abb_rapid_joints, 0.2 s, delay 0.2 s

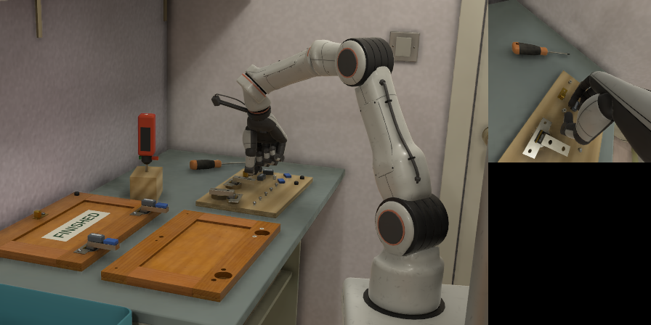R joints 50 23 88 -42 66 47, 434 -517 830, 5 20 -98, -23 -95 -20, 4, tips 24 48 155, 26 86 156, 9 61 105, -14 58 93, -30 56 84. Torso joints 317. Camera 274 1383 1391, 10 -96 -26, -99 -11 3
MoveAbsJ [49.6,22.7,87.6,-42.2,66.3,46.9], vmax, fine, tool0;
g_MoveTo 4.5;
Set_thumb [24.4,47.9,154.7];
Set_index [25.7,85.9,156.4];
Set_middle [9.3,61.4,105.0];
Set_ring [-13.8,57.6,93.5];
Set_little [-30.1,55.9,84.1];
Set_torso [317.1];

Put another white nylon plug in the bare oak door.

MoveAbsJ [49.2,23.9,87.2,-42.3,65.3,48.0], vmax, fine, tool0;
g_MoveTo 4.7;
Set_thumb [24.6,47.4,154.2];
Set_index [25.7,85.8,156.3];
Set_middle [9.2,61.6,104.8];
Set_little [-29.7,55.9,84.3];
